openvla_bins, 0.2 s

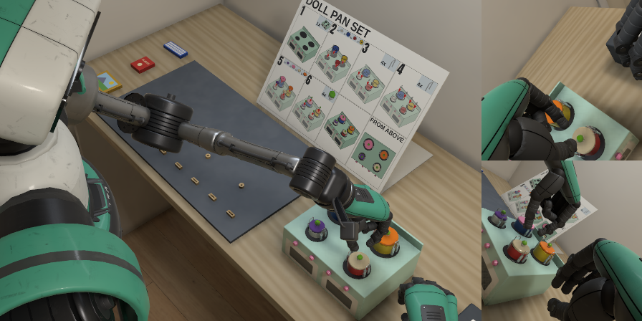R 271 242 1013, 4 25 97, 7 -97 25, 12, tips 15 33 124, 21 60 125, 4 61 125, -12 61 122, -28 63 109. L 214 144 1085, 1 70 71, -96 21 -20, 6, tips 15 -32 125, 16 -61 125, 6 -43 74, -10 -40 66, -21 -39 60. Base. Camera 1029, 0 -70 -71

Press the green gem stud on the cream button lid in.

128 128 128 128 128 128 32 128 128 128 128 128 128 128 128 128 128 128 128 128 128 128 128 128 128 128 128 128 42 127 136 129 127 117 130 128 128 128 128 128 128 128 128 128 128 128 128
